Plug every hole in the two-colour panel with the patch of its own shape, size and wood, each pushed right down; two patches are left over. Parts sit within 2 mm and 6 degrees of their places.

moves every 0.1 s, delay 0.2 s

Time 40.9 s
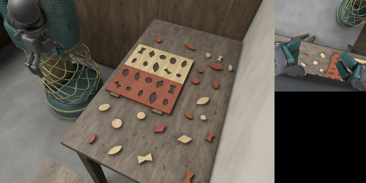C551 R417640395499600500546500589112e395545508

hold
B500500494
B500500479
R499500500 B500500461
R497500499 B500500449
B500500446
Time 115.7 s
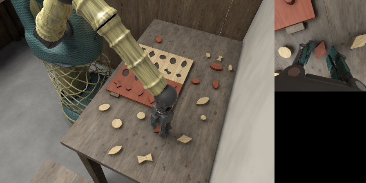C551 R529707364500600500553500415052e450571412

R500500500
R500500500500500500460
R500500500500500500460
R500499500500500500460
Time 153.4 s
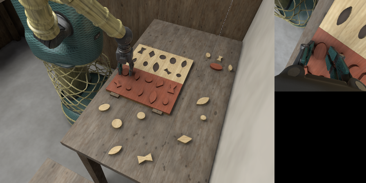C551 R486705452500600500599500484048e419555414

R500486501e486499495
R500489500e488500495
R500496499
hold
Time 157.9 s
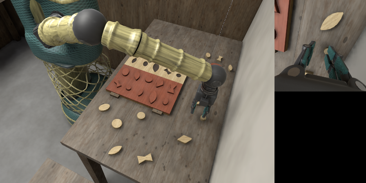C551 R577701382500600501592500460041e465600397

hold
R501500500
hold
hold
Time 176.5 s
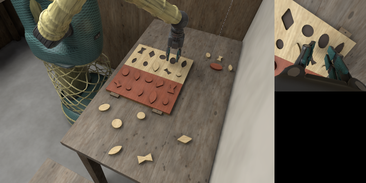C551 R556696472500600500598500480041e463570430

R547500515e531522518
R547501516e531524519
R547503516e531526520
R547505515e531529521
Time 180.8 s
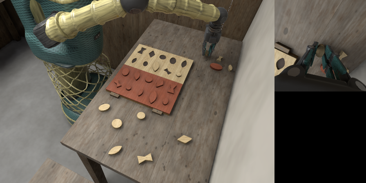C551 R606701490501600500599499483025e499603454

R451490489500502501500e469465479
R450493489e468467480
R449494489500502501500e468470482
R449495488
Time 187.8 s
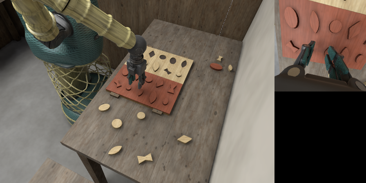C551 R501696420500600501585500448043e413558406

R487500451499507500500e479508486
R487500451499507500500e481508487
R486500450499508501500e482509487
R487500450499508501500e483509487
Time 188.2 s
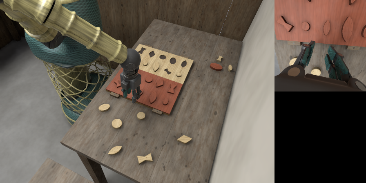C551 R495696398501600501579500439043e402562398

R487501450499507500500e485510488
R487502450499507500500e486510488
R487503450499508500500e488511488
R487503450499508500500e490511488
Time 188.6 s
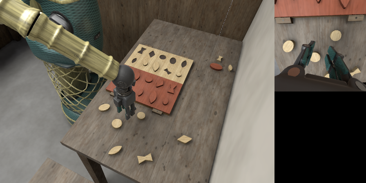C551 R489696376500600501571500430043e393567391

R486504451499507500500e491512488
R488505454499507500500e494512489
R489506458499508500500e497512489
R491506465499508501500e499509491
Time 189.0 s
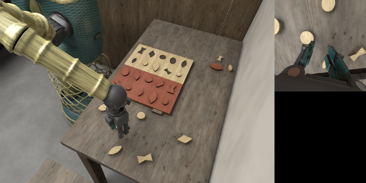C551 R483698354501600500563500422043e387573385

R493506474499507501500
R496504483499505500500
R498503491499503500500
R499501496
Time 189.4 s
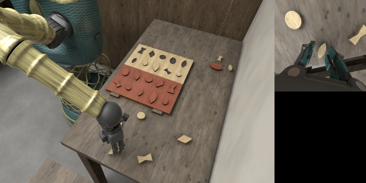C551 R479701340500600500554500416043e386577380

hold
hold
hold
hold
hold
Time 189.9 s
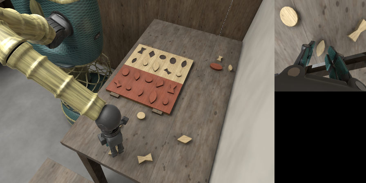C551 R479702338500600500552500415043e387578380

hold
hold
R501499502
hold
R500500501
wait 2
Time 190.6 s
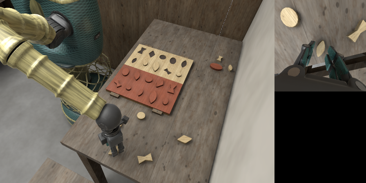C551 R479702339500600499552500415043e387578380

R500504500
R500508500
R500510500
R501510501e500506495
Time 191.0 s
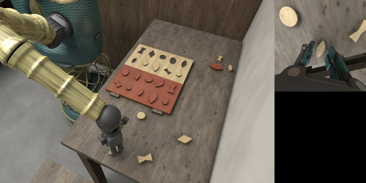C551 R479703338500600500552500415043e388578380

R501507501e499505496
R500504500e500502498
Re500500500
R500500501
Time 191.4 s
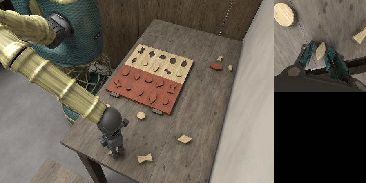C551 R479707338500600499552500415043e389580378

hold
R500499501500500500460
R500499501500500500460
R500500501500500500460
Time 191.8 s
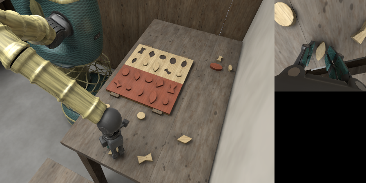C551 R479708338500600500552500415043e389580378

hold
R500500500
R500501500
hold
R500502501
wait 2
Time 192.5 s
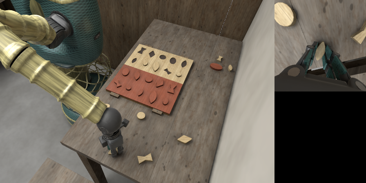C551 R479707338500600499552499415027e389580378

R500494501
R501486502
R506483509500498500500
R513486519500497500500e503493506
R521488528500496500500e510491508
R525489535500495500500e516489510
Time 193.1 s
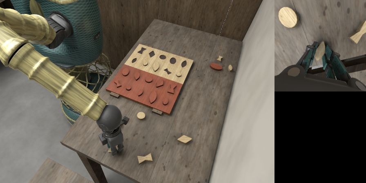C551 R480703340500600500553500415027e388578380

R528490540500495500500e520488512
R530491542500495500500e522490512
R530493542501495500500e523491512
R530495542501495499500e524492512
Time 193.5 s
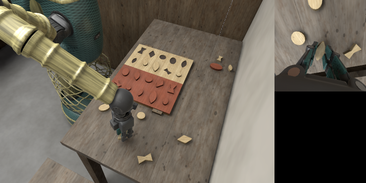C551 R490698355500600499559499419027e395573385

R530495542500495499500e524493512
R530495543500495500500e526493513
R530496542501495500500e527494513
R530497541501495499500e527495514
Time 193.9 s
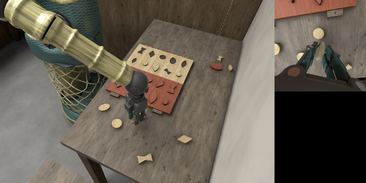C551 R503696373500600499565499424027e406569391

R530498542500495499500e528496514
R530498542500495500500e528497515
R530499542501495500500e529498516
R530499542501495500500e529499516
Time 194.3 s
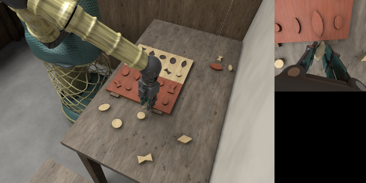C551 R517695392500600499571499429027e419566398

R530499542500495499500e528500516
R530499541500495499500e528501517
R530500542500495499500e529502519
R530501543500495500500e530503519
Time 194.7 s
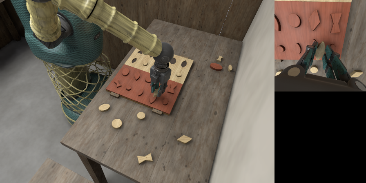C551 R530694411500600499576500435027e433565406

R531500542501495500500e530504519
R530501542501495499500e530505520
R530502541500495499500e529506520
R530503541500495500500e530507521
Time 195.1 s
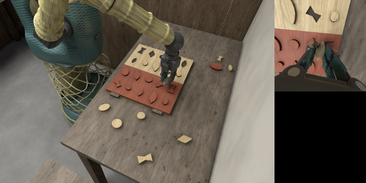C551 R543694430500600499581500441027e446566415

R530503541500495500500e529508522
R530504542500495499500e528510522
R528504539500495499500e526511521
R525505536501495500500e525511519
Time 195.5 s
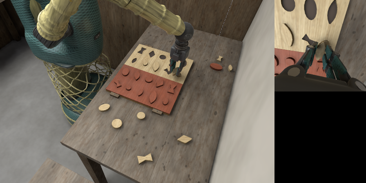C551 R556696448500600499585500447027e460570425

R521506529501495500500e520510515
R516506522500496499500e515509511
R510504514500497499500
R505502508
